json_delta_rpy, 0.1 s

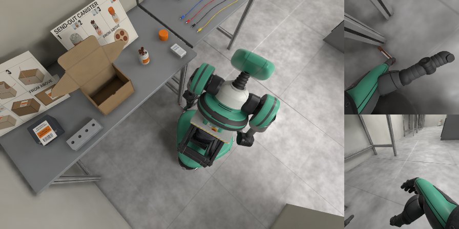R 385 -25 258, 6 66 -75, 99 -16 -6, 85, tips 15 -3 124, 21 96 126, 4 97 126, -12 97 122, -28 97 106. L 227 213 65, -25 -60 -76, -21 -73 65, 96, tips 123 -7 35, 27 -144 96, 2 -148 107, -9 -33 66, -21 -39 60. Base. Camera -446 90 1846, 29 15 -94, 52 -86 2

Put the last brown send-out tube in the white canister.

{"right": {"grip": 0.89}, "left": {"index": {"index_x": 0.1, "index_y": 1.4, "index_z": 1.4}, "middle": {"middle_x": 1.9, "middle_y": 1.1, "middle_z": 1.4}}, "base": {"forward": 2.5, "left": -3.6, "turn_left": 0.0}}
